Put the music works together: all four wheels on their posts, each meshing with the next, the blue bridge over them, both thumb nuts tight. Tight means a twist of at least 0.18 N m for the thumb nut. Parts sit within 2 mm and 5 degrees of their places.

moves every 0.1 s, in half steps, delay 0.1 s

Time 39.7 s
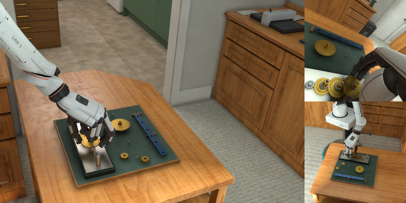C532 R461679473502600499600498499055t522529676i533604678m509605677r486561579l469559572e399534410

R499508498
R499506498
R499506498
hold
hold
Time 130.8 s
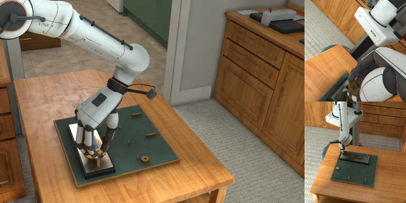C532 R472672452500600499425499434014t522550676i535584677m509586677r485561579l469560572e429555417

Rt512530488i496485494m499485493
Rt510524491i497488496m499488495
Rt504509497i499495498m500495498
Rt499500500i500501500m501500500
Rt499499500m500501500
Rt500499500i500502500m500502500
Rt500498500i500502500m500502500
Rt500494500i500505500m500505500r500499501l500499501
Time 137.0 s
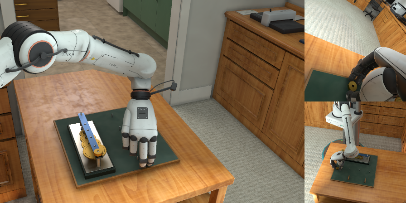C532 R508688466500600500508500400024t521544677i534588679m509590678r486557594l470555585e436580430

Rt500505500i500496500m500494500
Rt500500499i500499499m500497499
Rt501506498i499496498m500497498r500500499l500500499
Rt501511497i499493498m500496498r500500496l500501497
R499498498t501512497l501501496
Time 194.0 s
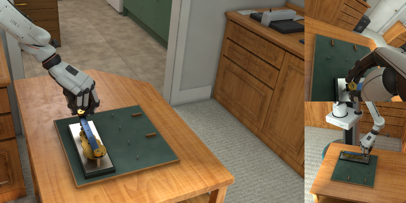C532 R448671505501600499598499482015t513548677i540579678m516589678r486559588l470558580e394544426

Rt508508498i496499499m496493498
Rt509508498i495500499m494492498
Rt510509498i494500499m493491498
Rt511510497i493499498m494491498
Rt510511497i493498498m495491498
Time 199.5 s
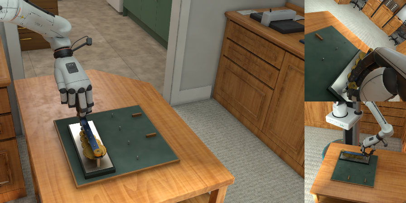C532 R448671505500600499554499416014t521549676i533584677m508584677r486561579l469560572e400562441

R499498496500508500500
R499496498500508500500
R499496498500508500500
R499498496500508500500
R499496496500508500500
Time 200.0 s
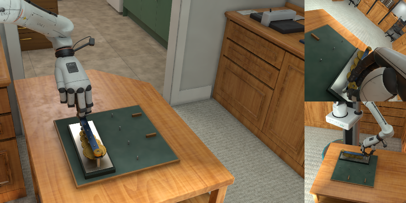C532 R448672505501600499548499412014t521549676i533584677m508584677r486561579l469560572e401564441

R499496498500508500500
R499498498500508500500
R499496496502508499500
R499496496502508499500
R499498496501508502500
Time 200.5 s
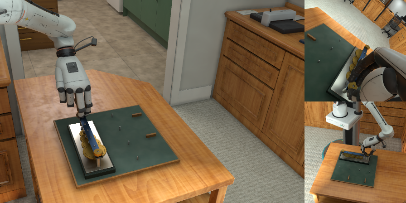C532 R448671505501600499543499410014t521549676i533584677m508584677r486561579l469560572e401565442

R499496498501508502500
R497496499500508500500
R497496497500510500500
R499496496500516500500
R499496498500520500500
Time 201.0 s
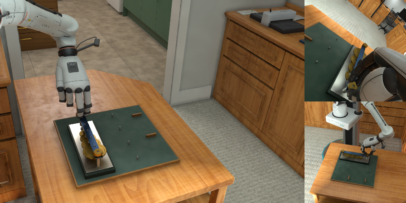C532 R448671505500600499536499407014t521549675i533584677m508585677r486561579l469560572e402567443

R499498498500522500500
R499496496500522500500
R497496497500520500500
R497496497500518500500
R497496497503514501500
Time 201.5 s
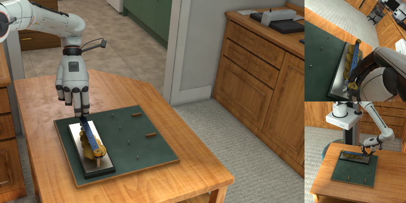C532 R448672505501600499519498402014t520549675i533584677m508585677r486561579l469560572e405572445

R497496497503510501500
R497496497500508500500
R499498498500500500500
hold
hold
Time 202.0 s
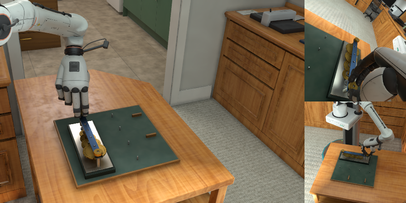C532 R449672505500600499515499401014t519549675i533583677m508586678r486561579l469560572e406573445

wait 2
Rt509524492i498488496m500487495
Rt503508498i499496499m500495499
Rt500499500i500501500m500501500
Rt500499500i499501500
Rt500499500i499502500m500501500
Rt501498500i500502500m500502500
Rt501494500i500506500m500505500r500499502l500499502
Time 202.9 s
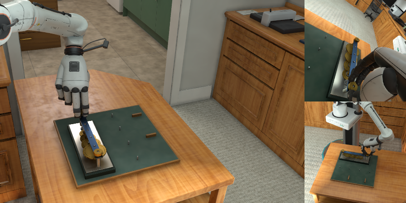C532 R449671505500600499515499401019t519547676i534586678m508588678r486561579l469560572e406573445

Rt502490500i500511500m500510499
Ri500511500m500508500r500497508l501497507
Rt501495501i500505500m500504500r500498506l502496506
Rr500496506l501498507
Ri500498500m500499500r500498505l501499505
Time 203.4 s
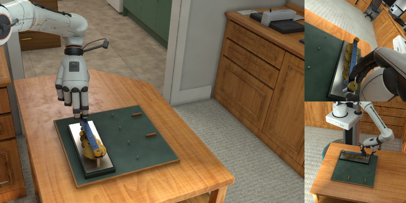C532 R448672505500600499515499401040t520537676i534598678m509597678r486558586l469556578e406573445

R499496496t501501500l500501504
R499484496r500500503l501500503
R499468498t501497500i500503500m500503500r500501502
R497446497t500494500i500506500m500506500r500501502
R496426493r500501502
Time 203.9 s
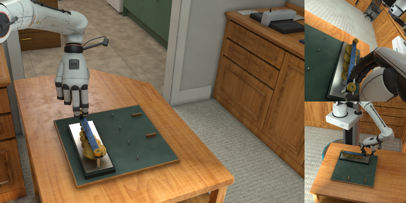C532 R448668505500600500515500401039t521536677i534596678m509597678r486556592l470556584e406572444

R490412484
R485408474
R478418465
R476432462
R481454469
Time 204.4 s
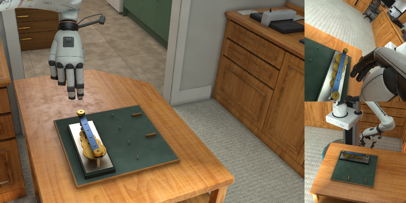C532 R445646500500600501515500401050t521531677i534602678m509602678r486557594l470555584e402558436

R487470479
R492486488
hold
hold
hold
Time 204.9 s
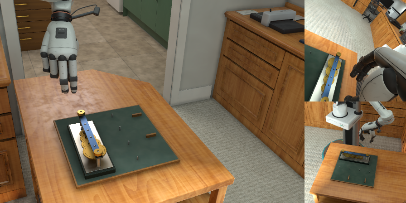C532 R442639496500600500515500401050t521531677i534602678m509602678r486557594l470555584e400551432

hold
hold
hold
hold
hold
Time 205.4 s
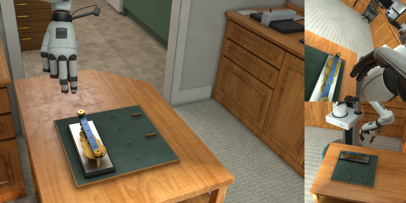C532 R442639496500600499515499401050t521531677i534602678m509602678r486557594l470555584e400552432

hold
hold
hold
hold
hold
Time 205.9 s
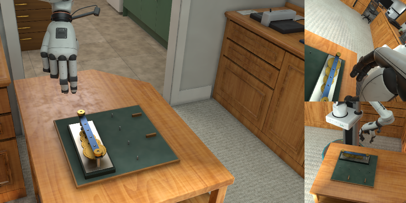C532 R442639496500600499515499401050t521531677i534602678m509602678r486557594l470555584e400552432

done
